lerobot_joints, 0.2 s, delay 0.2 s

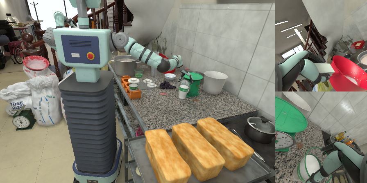R joints -27 62 25 89 60 -98 118, 183 -733 202, 1 -1 -100, -24 -97 0, 81, tips 11 -13 102, 19 86 105, 3 82 107. L joints 51 21 26 112 73 -127 54, 538 298 543, 43 -28 -86, -90 -5 -44, 27, tips 13 -18 105, 18 -57 105, 4 -58 105. Torso joints 372. Base. Camera -1030 -417 731, 88 6 -47, 8 -100 3
{"right_j1.pos": -26.9, "right_j2.pos": 61.8, "right_j3.pos": 24.8, "right_j4.pos": 88.6, "right_j5.pos": 59.5, "right_j6.pos": -98.2, "right_j7.pos": 118.2, "right_grip.pos": 100, "right_thumb_x.pos": 11.5, "right_thumb_y.pos": -13.3, "right_thumb_z.pos": 102.2, "right_index_x.pos": 18.8, "right_index_y.pos": 85.6, "right_index_z.pos": 105.5, "right_middle_x.pos": 2.9, "right_middle_y.pos": 81.9, "right_middle_z.pos": 107.2, "left_j1.pos": 50.6, "left_j2.pos": 21.0, "left_j3.pos": 25.9, "left_j4.pos": 111.5, "left_j5.pos": 73.4, "left_j6.pos": -127.1, "left_j7.pos": 53.9, "left_grip.pos": 33, "left_thumb_x.pos": 13.0, "left_thumb_y.pos": -18.2, "left_thumb_z.pos": 104.5, "left_index_x.pos": 17.5, "left_index_y.pos": -57.1, "left_index_z.pos": 105.4, "left_middle_x.pos": 3.8, "left_middle_y.pos": -57.8, "left_middle_z.pos": 105.1, "t1.pos": 372.3, "forward.pos": 0.0, "left.pos": 0.0, "turn_left.pos": 0.0}

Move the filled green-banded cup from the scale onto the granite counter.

{"right_j1.pos": -25.7, "right_j2.pos": 58.6, "right_j3.pos": 21.1, "right_j4.pos": 84.9, "right_j5.pos": 53.8, "right_j6.pos": -92.4, "right_j7.pos": 117.2, "right_grip.pos": 86, "right_thumb_x.pos": 11.5, "right_thumb_y.pos": 3.4, "right_thumb_z.pos": 106.3, "right_index_x.pos": 17.9, "right_index_y.pos": 77.9, "right_index_z.pos": 107.7, "right_middle_x.pos": 4.0, "right_middle_y.pos": 74.9, "right_middle_z.pos": 106.2, "left_j1.pos": 50.5, "left_j2.pos": 21.0, "left_j3.pos": 26.0, "left_j4.pos": 111.6, "left_j5.pos": 73.4, "left_j6.pos": -127.1, "left_j7.pos": 53.8, "left_grip.pos": 14, "left_thumb_x.pos": 14.5, "left_thumb_y.pos": -37.2, "left_thumb_z.pos": 99.5, "left_index_x.pos": 16.8, "left_index_y.pos": -44.9, "left_index_z.pos": 101.8, "left_middle_x.pos": 3.8, "left_middle_y.pos": -51.5, "left_middle_z.pos": 102.6, "t1.pos": 372.4, "forward.pos": 0.0, "left.pos": 0.0, "turn_left.pos": 0.0}
